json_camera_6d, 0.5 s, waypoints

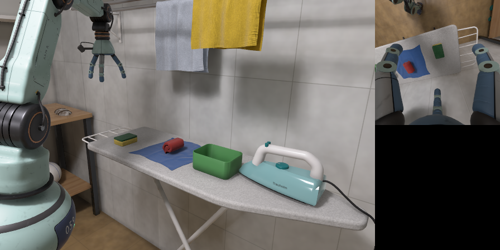R -350 -207 1132, -1 96 29, -11 -29 95, 142, tips 0 -82 147, 71 41 147, -71 41 147. Camera 1329, 1 -96 -29
{"arm": {"position": [-0.350, -0.207, 1.132], "rotation": [-0.994, 0.022, -0.104, -0.106, -0.287, 0.952], "gripper": 0.142, "thumb": [0.000, -0.082, 0.147], "index": [0.071, 0.041, 0.147], "middle": [-0.071, 0.041, 0.147]}}

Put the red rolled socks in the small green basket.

{"arm": {"position": [-0.338, -0.191, 1.131], "rotation": [-0.997, 0.013, -0.074, -0.075, -0.287, 0.955], "gripper": 0.122, "thumb": [0.000, -0.068, 0.146], "index": [0.059, 0.034, 0.146], "middle": [-0.059, 0.034, 0.146]}}
